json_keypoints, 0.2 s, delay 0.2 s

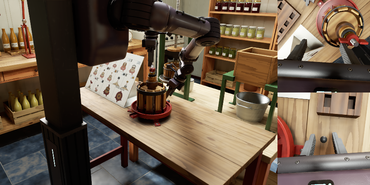R 531 -31 48, -5 46 -88, 100 10 0, 38. L 397 -7 262, 0 -1 -100, -81 -58 1, 76. Base. Camera -487 -757 564, 67 64 -38, 69 -73 1
{"right": {"points": [536.4, -86.7, 153.9, 502.0, -33.7, 47.8, 559.7, -28.1, 47.7]}, "left": {"points": [397.2, -6.3, 382.2, 357.6, -34.9, 262.5, 435.9, 21.1, 261.9]}, "base": [0.0, 0.0, 0.000]}

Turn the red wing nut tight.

{"right": {"points": [535.5, -87.6, 154.2, 501.1, -34.5, 48.2, 558.8, -28.9, 48.2]}, "left": {"points": [403.2, -49.4, 382.4, 363.9, -77.6, 262.5, 442.3, -21.6, 262.3]}, "base": [-0.1, 0.1, 0.000]}
